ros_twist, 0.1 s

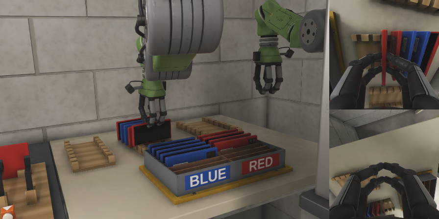R 472 -334 171, 0 0 -100, -98 22 0, 0, tips 18 -7 144, 18 4 144, -18 5 143, -18 -5 143. L 586 52 92, 12 1 -99, 99 10 12, 4, tips 19 10 146, 18 -11 145, -18 -10 146, -18 10 146. Base. Camera -270 391 317, 89 -40 -20, -42 -91 -4

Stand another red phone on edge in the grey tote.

right_twist: {linear: {x: 0.000, y: 0.000, z: 0.000}, angular: {x: 0.00, y: 0.00, z: 0.00}}
right_gripper: {position: 0.000}
right_thumb: {thumb_x: 0.000, thumb_y: -0.070, thumb_z: 0.038}
right_index: {index_x: 0.000, index_y: 0.090, index_z: 0.066}
right_middle: {middle_x: 0.000, middle_y: 0.093, middle_z: 0.066}
right_ring: {ring_x: 0.000, ring_y: -0.093, ring_z: 0.061}
left_twist: {linear: {x: -0.043, y: -0.024, z: 0.171}, angular: {x: 0.00, y: 0.00, z: 0.00}}
left_gripper: {position: 0.000}
left_thumb: {thumb_x: 0.000, thumb_y: 0.000, thumb_z: 0.000}
left_index: {index_x: 0.000, index_y: 0.000, index_z: 0.000}
left_middle: {middle_x: 0.000, middle_y: 0.000, middle_z: 0.000}
left_ring: {ring_x: 0.000, ring_y: 0.000, ring_z: 0.000}
cmd_vel: {linear: {x: 0.000, y: 0.000}, angular: {z: 0.00}}
